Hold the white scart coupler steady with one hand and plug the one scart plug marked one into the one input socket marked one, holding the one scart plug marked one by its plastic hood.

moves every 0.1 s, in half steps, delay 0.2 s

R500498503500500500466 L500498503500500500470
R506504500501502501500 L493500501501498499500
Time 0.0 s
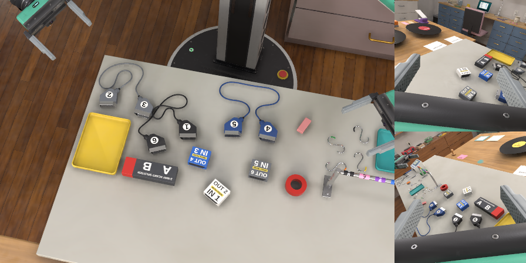C565 R426761432572518433430520431110e393812539 L597779380408509462462500593110e673808484

R516514499503504503500 L482504498503496494500
R533530494508508506500 L459510494506494489500
R551546488512514510500 L435518489512490483500
R563558485514518512500 L421524486515488481500
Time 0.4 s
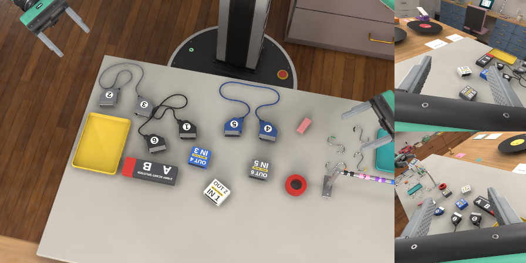C565 R430764431569522431428520434076e393812541 L592780379409513460460500592080e675804482

R566562485517518512500 L416528486515488478500
R567562487517518512500e499498487 L417528487515486478500e517398427
R563556485515518513500e504504475 L425528490515486478500e488458429
R561552487514518512500e511510465 L431526491515488481500e460522434
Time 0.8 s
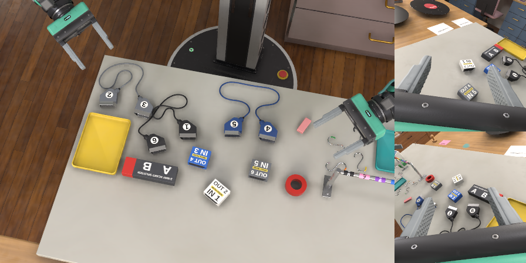C565 R442775428559534427419521445076e392811542 L577785376415529456453497588080e680790474

R566554485517518512500e519518450 L423530487515488481500e438554424
R571560486519520515500 L416536486515486478500e421562415
R577560483519522515500 L410540486515486475500e405564410
R577556483519522515500 L411540487516486477500
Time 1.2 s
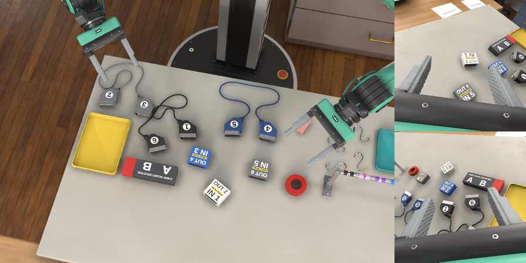C565 R456788424545548425411519458076e394813536 L561792373425546452444495583080e673789459

R581556484521522516500 L413544488516486477500
R580554486521524516500 L418550489515486478500
R580560486519522515500 L421556489513486479500
R574564486518520513500 L427560492513488479500
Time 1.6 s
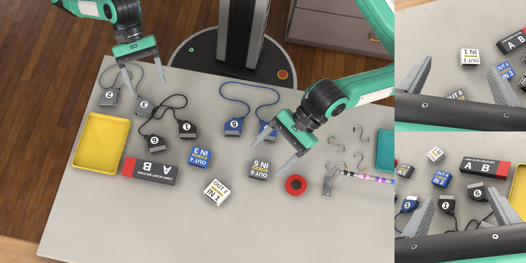C565 R475802420524565428403512478076e408822512 L540803369441565452434496575080e647803438

R566568488515518513500e564518443 L434564493512490481500
R560572491515516513500e534492446 L439568494510490485500
R551568493512514510500e507472449 L449566495509490486500
R538560494510512507500e497466456 L459556497506494489500
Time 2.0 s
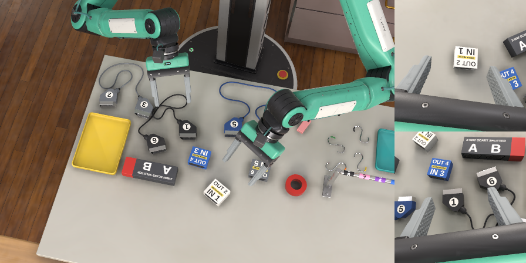C565 R488815417510574433401505491076e419826501 L527815367453575454429498570080e633807432

R526546498507508504500e495474469 L472540499504496493500
R516530499506504503500e496484479 L482526501504498496500
R507514502e499492490 L493510501
hold
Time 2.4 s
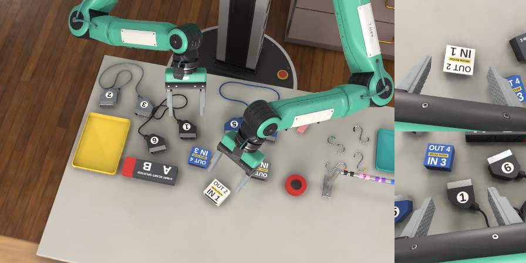C565 R495826415500578437400500499076e421820492 L520826366460580456425500567080e621811429

hold
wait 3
R500498503
R500496503
L500496503
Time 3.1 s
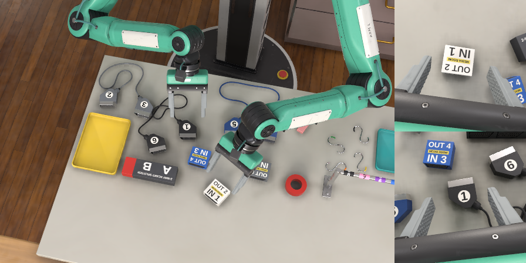C565 R496828415500579438400500500076e420819491 L519827366461581456425500567080e620811429

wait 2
L500498503
R500502500 L499502501
R500512497 L494510497499498499500
R499524490 L490524493
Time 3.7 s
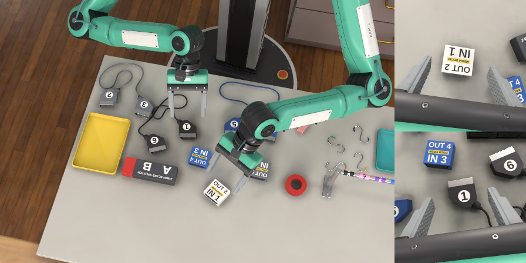C565 R496827415500579438400500499076e420819491 L519827366461581456425500567080e620811429

R499540484 L486538488500498500500
R499548482 L488546487
R500548486 L490546490
R500542492500498500500 L495542494
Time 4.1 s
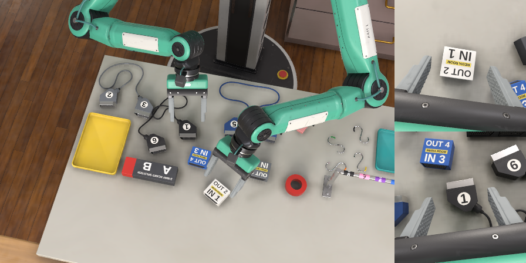C565 R496834412500579438400500500076e421821493 L517834364462581456424500565080e617813430

R500530497 L496530498
R500518500 L497516500
L499506501
hold
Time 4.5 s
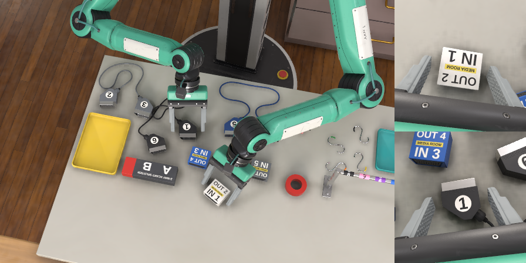C565 R496842410500579438400500499076e421823495 L516842362462581456424500566080e616815431

hold
R499500501500500500460 L500498503500498500460
R499500501500500500460 L500498503500500500460
R499500501500500500460 L500498503500500500460
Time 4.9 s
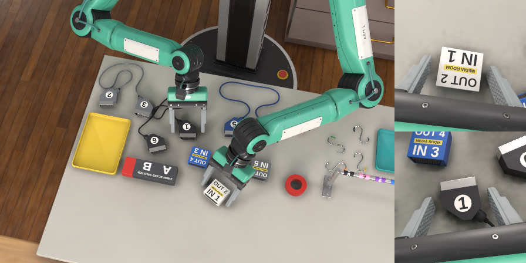C565 R496843410501579438400500499076e421823495 L516842362462581455424500565077e616816431

R499500501500500500460 L499498501500500500460
R499500501500500500490 L499498501500500500490
R500500503501500501490 L499498501500500500490
R500500503501500501490 L501498501500500500490
R501500501500500500500
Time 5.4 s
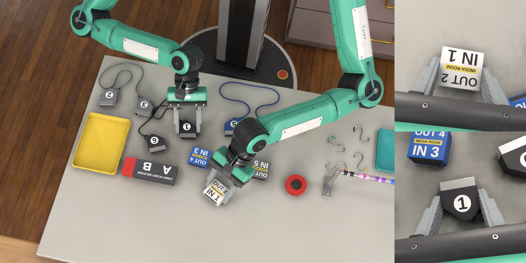C565 R495843410501579438400500499050e421823495 L516842362462581455424500565054e616816431

hold
hold
L499498501
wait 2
R500486500 L500490503500502500500
R500470497500498500500 L499482501500508500500
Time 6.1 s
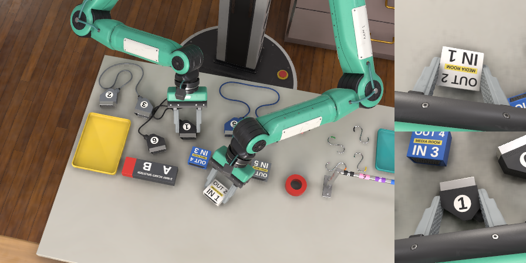C565 R495843410501579438400500499050e421823495 L515842362462581456424500565054e616816431

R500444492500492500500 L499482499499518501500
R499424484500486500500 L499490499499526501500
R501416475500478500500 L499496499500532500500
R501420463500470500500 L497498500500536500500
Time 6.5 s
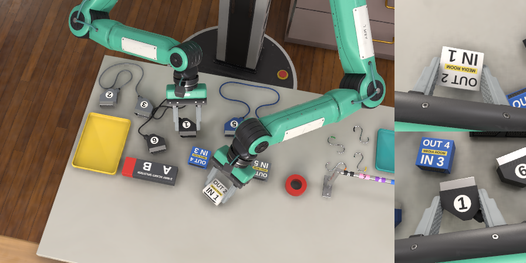C565 R495835409503579439400500495050e421821493 L515840362458581459430500572054e617814430

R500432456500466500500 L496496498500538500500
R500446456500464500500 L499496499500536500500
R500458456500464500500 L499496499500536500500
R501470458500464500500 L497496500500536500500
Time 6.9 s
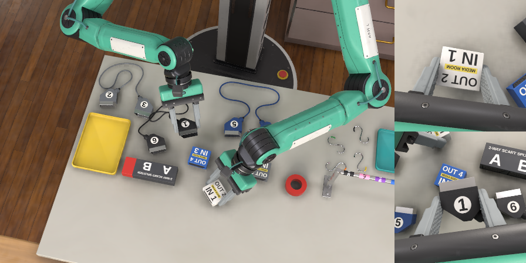C565 R496820400516579441404500474050e417811485 L514840361449581471451500587054e619810428

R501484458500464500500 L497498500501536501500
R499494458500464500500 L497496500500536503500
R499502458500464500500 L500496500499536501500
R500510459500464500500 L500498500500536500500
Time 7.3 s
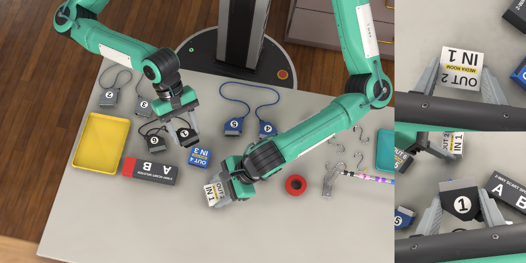C565 R496815390532580449416500446050e415802479 L514839360442581488479500598054e618807425

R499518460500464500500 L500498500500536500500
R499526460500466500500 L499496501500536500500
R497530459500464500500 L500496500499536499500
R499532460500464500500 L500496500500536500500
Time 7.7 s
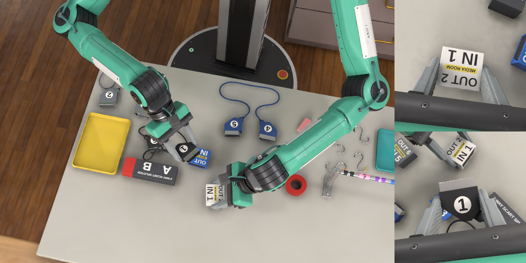C565 R496819381544580459432500427050e417799475 L514840360441581503505500600054e614804422

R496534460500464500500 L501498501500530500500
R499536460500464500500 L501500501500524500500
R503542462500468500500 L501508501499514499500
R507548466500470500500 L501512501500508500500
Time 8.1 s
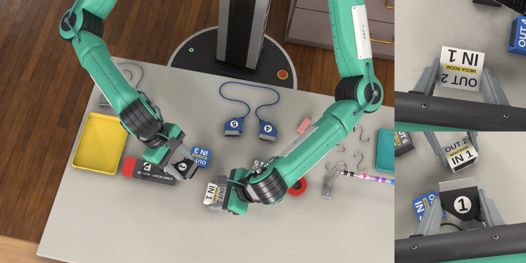C565 R495826371554580473454501411050e424798469 L514840360443581516527500596054e609801419

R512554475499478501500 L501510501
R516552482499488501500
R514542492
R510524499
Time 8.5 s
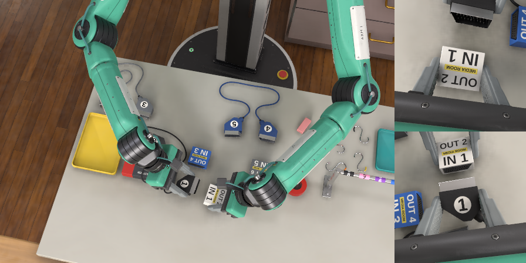C565 R498838365558580482469501405050e434798463 L514842360444581518531500595054e608801419

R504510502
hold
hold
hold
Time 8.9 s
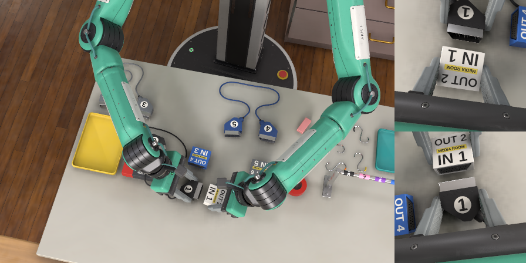C565 R499841364557580482469501405050e436799463 L514842360444581518531500595054e608801419

hold
R500496503500500503500
R500496503503500506500
R503494503503500509500
R503496503504500510500
R501496504504502510500
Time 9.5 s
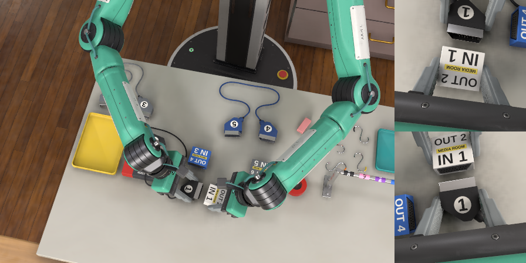C565 R499841364554582483469501405050e436797462 L514842360444581518531500595054e608801419

R500494503502502511500
R500494503502500511500
R503496503504500510500
R507496502503500509500
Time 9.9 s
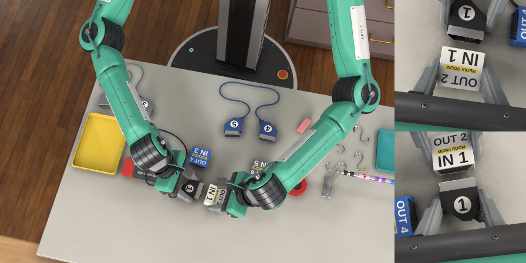C565 R500840365548586484468500405050e437795460 L514842360444581518531500595054e608801419

R511496500501500507500
R513500499
R513502499
R508500500
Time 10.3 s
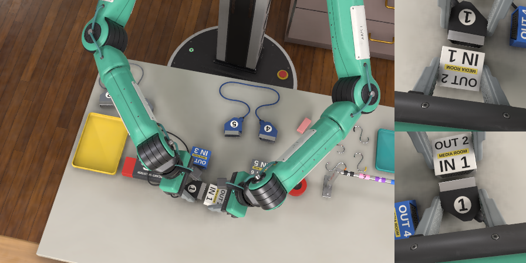C565 R502840364543589486468500405050e440793458 L514842360444581518531500595054e608801419

hold
hold
R497494503
R494490503501500499500
R496490501503500500500
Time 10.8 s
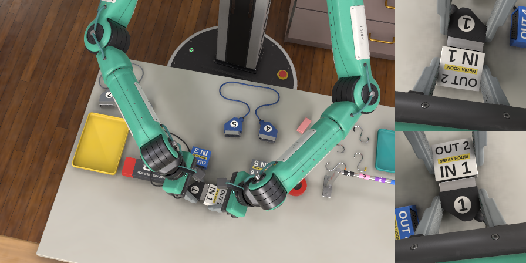C565 R503841364543589486468500405050e441793457 L514842360444581518531500595054e608801419

R501494501
hold
hold
hold
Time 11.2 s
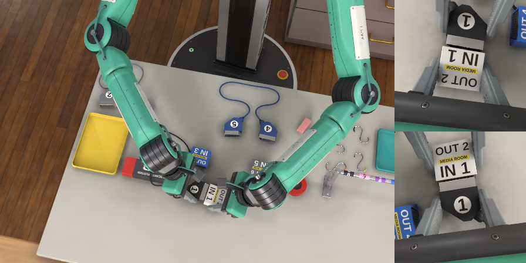C565 R503840364543589487468502405050e441792457 L514842360444581518531500595054e608801419

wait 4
R497496503500500503500
R496496504
R496496504500500506500
R494498505503500509500
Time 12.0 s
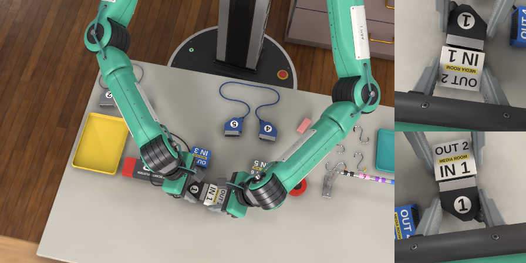C565 R502839364542590487468501405050e441791457 L514842360444581518531500595054e608801419

R498498504
R501500501501500504500
hold
hold
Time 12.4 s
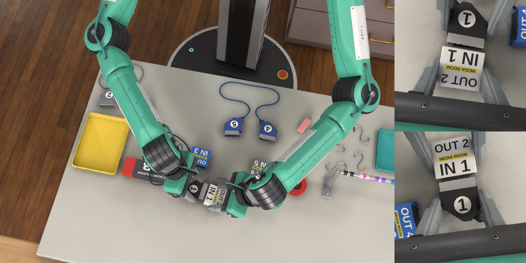C565 R502840364538592488468501405050e442790456 L514842360444581518531500595054e608801419

hold
R503496503500500503500
R504496502503500506500
R506496500
R504498502
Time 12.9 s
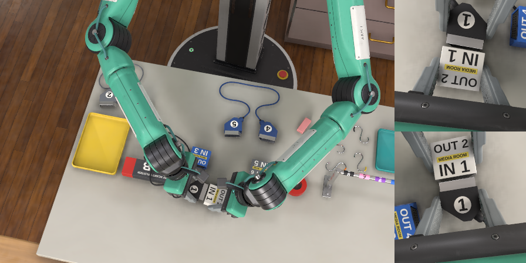C565 R502840364537592489468501405050e443790455 L514842360444581518531500595054e608801419

R503498503
R504500502 L497498503
R508500500 L494498503
R513500499 L491496505
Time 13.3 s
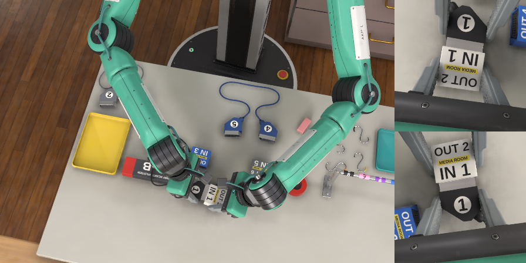C565 R503840364535593490468502405050e445789454 L515842360444581518531500595054e608801419

R517502498499500499500 L487496507
R520502498497500497500 L483494508
R524504497 L478494512501500504500
R530504497 L474494513503500506500
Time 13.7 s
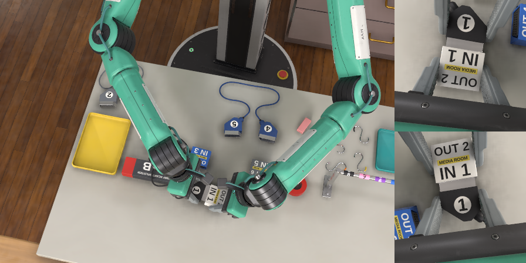C565 R504840363535593490469502405050e446788454 L515842359445582517531500595054e608801419

R534506496 L471492516
R536506494 L468492516
R533502497
hold
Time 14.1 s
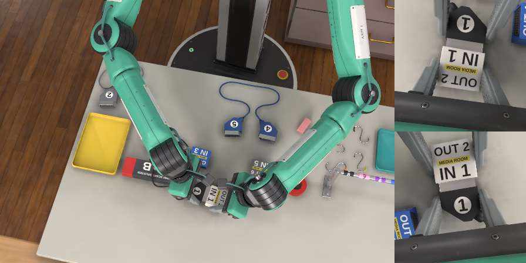C565 R504840363535593491469502405050e447788453 L515842359445582517530500595055e608801419

R514496503 L484496512
R507496504 L491496508499502499500
R501494507499498501500 L497500506
R496494507500498503500 L503502503
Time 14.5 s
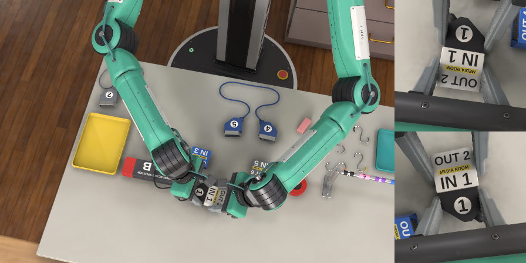C565 R506841362536593489468501405050e447789454 L514842359443580518530500595054e608802419

R496494507 L504502502499502496500
L506502500
hold
hold
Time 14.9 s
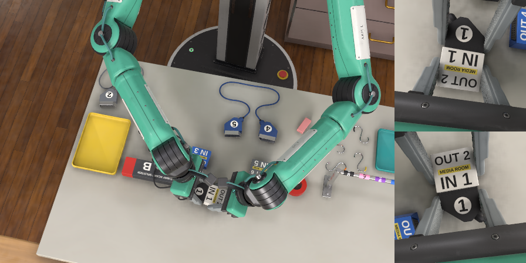C565 R506840363536593489467501406050e446789454 L514841360443580518530500595054e608802419

R497494503 L503502500
R500496503501498501520 L501502501499500496520
hold
hold
R498496504499498501500
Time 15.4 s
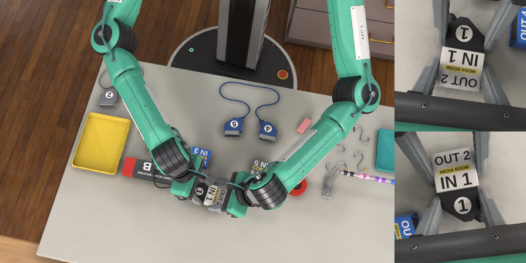C565 R506840363536593489468502405067e447789454 L514842359443580518530500595075e608802419

R498494504 L497494503
R497484503 L501484501
R496466504 L507468499
R490442507e493482493 L516444496
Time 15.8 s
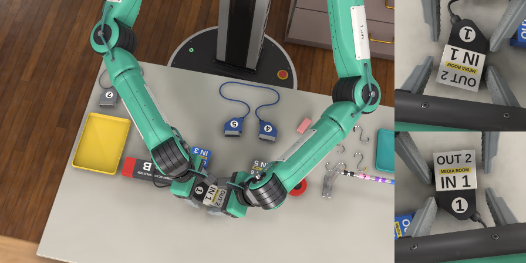C565 R506840363536593489468501405070e446788454 L514841360444581518530500595074e608801419

R483420508 L523422495
R480404508 L527408494
R480396508 L527404494
R483404508 L526410495
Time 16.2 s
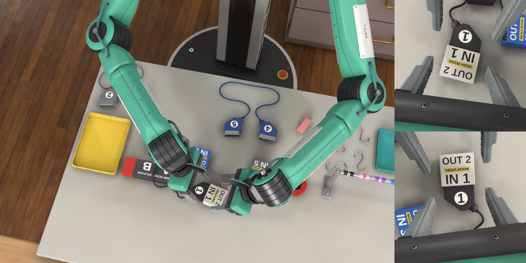C565 R504829363535593489468501405070e443785453 L517831358444581518530500595074e611797418

R484420507 L521424496e500474489
R490442507 L514446498
R493464504 L507468499
R497482503 L503482500
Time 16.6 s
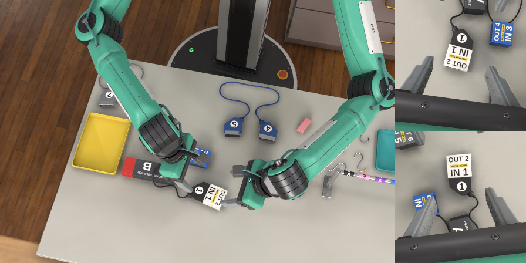C565 R500810364535593489468501405070e439776452 L523813357444581517530500595074e614790415

hold
hold
hold
hold
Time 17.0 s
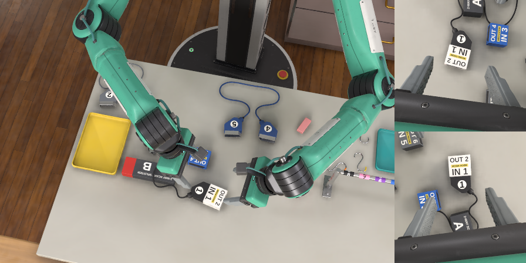C565 R500805365535593489469501405070e438774452 L524809356444581518530500595074e614788414

hold
L498498504
hold
hold
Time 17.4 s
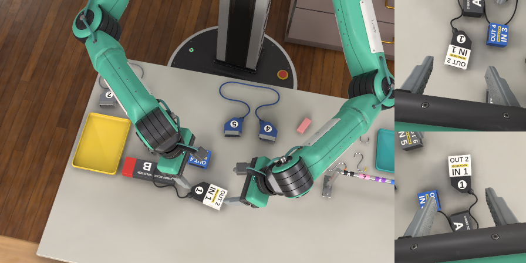C565 R500805365535593489469501405070e438774452 L524809356444581518530500595074e615788414

hold
hold
hold
hold
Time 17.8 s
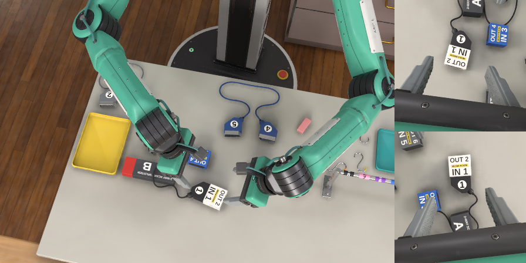C565 R500805365535593489469501405070e438774452 L524809357444581518530500595074e615788414

done
